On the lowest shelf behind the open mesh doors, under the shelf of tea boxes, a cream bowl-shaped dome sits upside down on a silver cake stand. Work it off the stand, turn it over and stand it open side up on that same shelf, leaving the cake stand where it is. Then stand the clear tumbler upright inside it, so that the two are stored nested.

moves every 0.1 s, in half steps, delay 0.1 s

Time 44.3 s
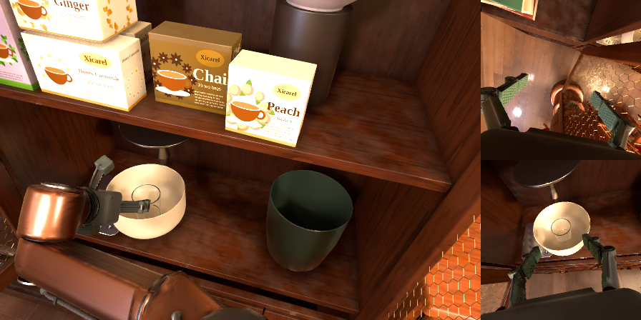C540 R440642371507572570600500490100e505584270 L326586359500600500597500477138e256560327

hold
hold
hold
hold
hold
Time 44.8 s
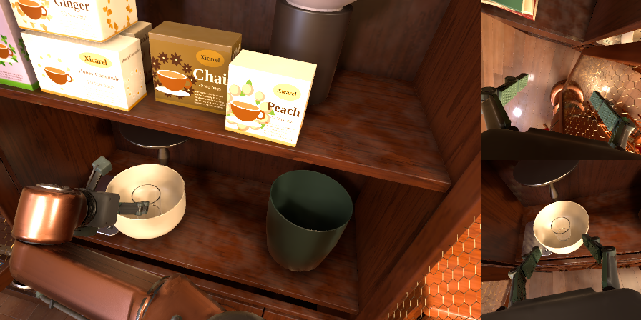C540 R440642370507572569600500490100e505583269 L326586359500600500597500477138e256560327

hold
hold
hold
hold
hold
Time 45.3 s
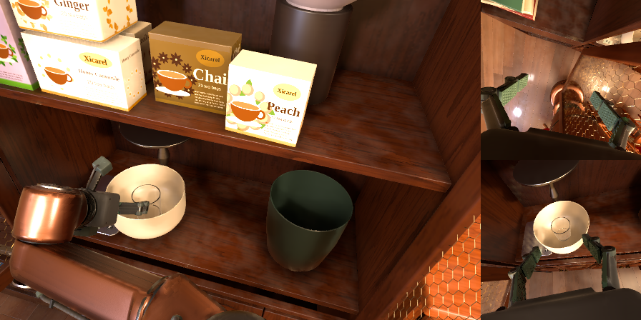C540 R440642370507572569600500490100e505583269 L326586359500600500597500477138e256560327

done
